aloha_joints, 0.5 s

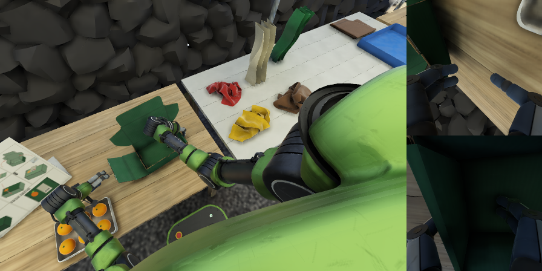R joints -22 20 69 -43 -98 -80, 562 -117 823, 1 -7 -100, -15 99 -7, 80, tips 0 -49 145, 12 48 147, -12 48 146. L joints 23 -3 100 4 -77 -93, 516 290 852, 47 -55 -69, -3 77 -64, 53, tips 0 36 133, 12 -35 134, -12 -34 134. Torso joints 680. Base. Head -29 60. Camera 87 -31 1669, 44 -24 -87, -48 -88 0
[0.393, -0.057, 1.750, 0.069, -1.340, -1.628, 0.42, 0.000, 0.036, 0.133, 0.012, -0.035, 0.134, -0.012, -0.034, 0.134, -0.383, 0.352, 1.201, -0.757, -1.717, -1.395, 0.64, 0.000, -0.049, 0.145, 0.012, 0.048, 0.147, -0.012, 0.048, 0.146, 0.680, 0.000, 0.000, 0.000, -0.500, 1.052]

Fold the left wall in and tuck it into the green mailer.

[0.285, -0.038, 1.637, -0.014, -1.081, -1.953, 0.42, 0.000, 0.036, 0.133, 0.012, -0.034, 0.135, -0.012, -0.034, 0.134, -0.398, 0.365, 1.140, -0.781, -1.706, -1.349, 0.70, 0.000, -0.050, 0.145, 0.012, 0.057, 0.147, -0.012, 0.054, 0.147, 0.679, 0.000, 0.000, 0.000, -0.500, 1.052]
